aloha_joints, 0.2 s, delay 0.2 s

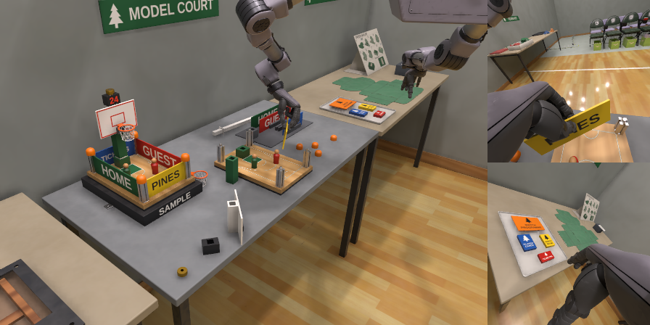R joints 25 -14 54 -20 -43 12, 618 -139 180, 0 0 -100, 100 0 0, 96, tips 15 -12 123, 26 105 124, 5 106 125, -16 106 122, -40 102 103. L joints -47 60 111 88 -69 -81, 69 410 196, -40 6 -91, 1 100 6, 0, tips 15 -41 124, 21 -54 125, 5 -54 125, -12 -43 56, -28 -40 51. Torso joints 718. Base. Camera -1214 376 753, 86 13 -49, 15 -99 1
[-0.823, 1.048, 1.930, 1.544, -1.212, -1.413, 0.00, 0.015, -0.041, 0.124, 0.021, -0.054, 0.125, 0.005, -0.054, 0.125, -0.012, -0.043, 0.056, -0.028, -0.040, 0.051, 0.435, -0.240, 0.945, -0.345, -0.759, 0.204, 1.00, 0.015, -0.012, 0.123, 0.026, 0.105, 0.124, 0.005, 0.106, 0.125, -0.016, 0.106, 0.122, -0.040, 0.102, 0.103, 0.718, 0.000, 0.000, 0.000]

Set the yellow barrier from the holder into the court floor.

[-0.811, 0.979, 1.944, 1.527, -1.411, -1.670, 0.00, 0.019, -0.064, 0.114, 0.020, -0.040, 0.119, 0.005, -0.042, 0.119, -0.012, -0.042, 0.056, -0.027, -0.039, 0.052, 0.435, -0.240, 0.945, -0.345, -0.759, 0.204, 1.00, 0.015, -0.012, 0.123, 0.026, 0.105, 0.124, 0.005, 0.106, 0.125, -0.016, 0.106, 0.122, -0.040, 0.102, 0.103, 0.718, 0.000, 0.000, 0.000]
